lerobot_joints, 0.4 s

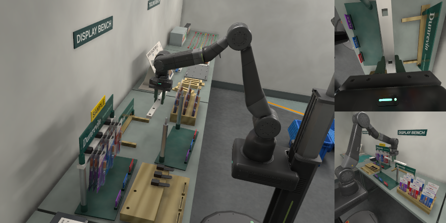R joints -2 36 75 0 69 -86, 596 -48 234, 1 -1 -100, 100 -2 1, 25. Torso joints 524. Base. Camera 333 1250 880, 14 -87 -47, -97 -21 10
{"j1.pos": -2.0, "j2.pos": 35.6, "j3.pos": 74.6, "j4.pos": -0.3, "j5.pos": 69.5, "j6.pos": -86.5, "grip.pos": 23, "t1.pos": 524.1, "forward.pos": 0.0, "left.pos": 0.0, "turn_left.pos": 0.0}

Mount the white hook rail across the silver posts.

{"j1.pos": -4.6, "j2.pos": 23.6, "j3.pos": 83.7, "j4.pos": -0.4, "j5.pos": 72.6, "j6.pos": -82.6, "grip.pos": 0, "t1.pos": 524.2, "forward.pos": -0.1, "left.pos": 0.0, "turn_left.pos": 0.0}
